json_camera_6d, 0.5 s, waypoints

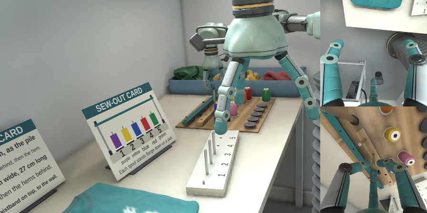R 239 -84 1528, 11 95 29, 9 28 -96, 19, tips 0 -18 146, 15 9 146, -15 8 146. L 155 7 552, 11 95 29, -12 -28 95, 142, tips 0 82 147, 71 -41 147, -71 -41 147. Camera 506, -11 -95 -29
{"right": {"position": [0.239, -0.084, 1.528], "rotation": [0.990, -0.134, 0.050, 0.087, 0.281, -0.956], "gripper": 0.019, "thumb": [0.000, -0.018, 0.146], "index": [0.015, 0.009, 0.146], "middle": [-0.015, 0.008, 0.146]}, "left": {"position": [0.155, 0.007, 0.552], "rotation": [-0.986, 0.145, -0.087, -0.125, -0.277, 0.953], "gripper": 0.142, "thumb": [0.000, 0.082, 0.147], "index": [0.071, -0.041, 0.147], "middle": [-0.071, -0.041, 0.147]}}

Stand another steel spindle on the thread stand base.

{"right": {"position": [0.241, -0.058, 1.535], "rotation": [0.990, -0.131, 0.051, 0.087, 0.281, -0.956], "gripper": 0.018, "thumb": [0.000, -0.017, 0.146], "index": [0.015, 0.009, 0.146], "middle": [-0.015, 0.008, 0.147]}, "left": {"position": [0.155, 0.007, 0.551], "rotation": [-0.985, 0.146, -0.088, -0.126, -0.278, 0.952], "gripper": 0.142, "thumb": [0.000, 0.082, 0.147], "index": [0.071, -0.041, 0.147], "middle": [-0.071, -0.041, 0.147]}}
